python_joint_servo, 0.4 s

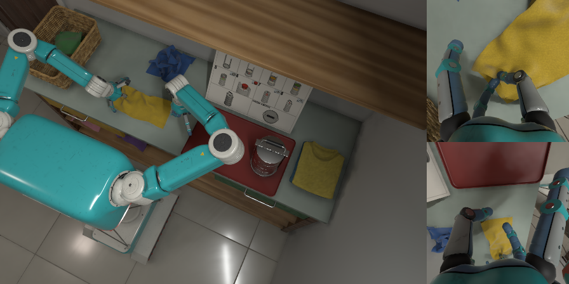R joints 100 71 -89 117 104 -79 -65, 414 -245 150, 1 -1 -100, -64 77 -1, 29, tips 0 -21 123, 96 0 109, 0 21 123, -96 0 109. L joints 94 40 -96 118 -117 71 15, 431 93 37, 38 -1 -92, -1 -100 1, 0, tips 0 7 121, 75 0 122, 0 -5 118, -83 0 117. Torso joints 379. Base. Camera -44 -583 1330, 31 14 -94, 40 -92 0
right.servo_j([1.752, 1.232, -1.554, 2.039, 1.817, -1.376, -1.142])
right.gripper.move(0.029)
right.move_thumb(0.000, -0.021, 0.123)
right.move_index(0.096, 0.000, 0.109)
right.move_middle(0.000, 0.021, 0.123)
right.move_ring(-0.096, 0.000, 0.109)
left.servo_j([1.643, 0.703, -1.677, 2.068, -2.045, 1.242, 0.257])
left.gripper.move(0.000)
left.move_thumb(0.000, 0.007, 0.121)
left.move_index(0.075, 0.000, 0.122)
left.move_middle(0.000, -0.005, 0.118)
left.move_ring(-0.083, 0.000, 0.117)
torso.move(0.379)
base.move(0.000, 0.000, 0.000)

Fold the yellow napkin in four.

right.servo_j([1.751, 1.231, -1.555, 2.039, 1.816, -1.375, -1.142])
right.move_middle(0.000, 0.022, 0.123)
left.servo_j([1.641, 0.703, -1.680, 2.072, -2.061, 1.244, 0.271])
left.gripper.move(0.032)
left.move_thumb(0.000, 0.026, 0.123)
left.move_index(0.092, 0.000, 0.112)
left.move_middle(0.000, -0.025, 0.123)
left.move_ring(-0.092, 0.000, 0.112)
